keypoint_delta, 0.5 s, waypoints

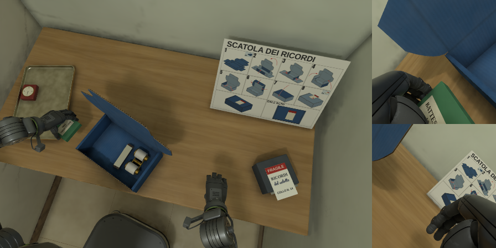R 70 855 86, 2 98 21, 9 -21 97, 26, tips 12 20 105, 18 58 105, 3 59 105, -11 59 102, -23 61 92. L -448 887 301, 4 100 -1, -59 2 -81, 77, tips 13 6 104, 18 -84 105, 3 -83 105, -10 -83 102, -23 -77 91. Base. Camera 1769, -1 94 33, 100 1 0

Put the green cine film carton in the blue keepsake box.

R501500500499499503498501495t500500500i500499500m500501499r500501499l500500500 L616498466508501509492501489t500494501i500503500m500504500r500501500l500498500 B500500500
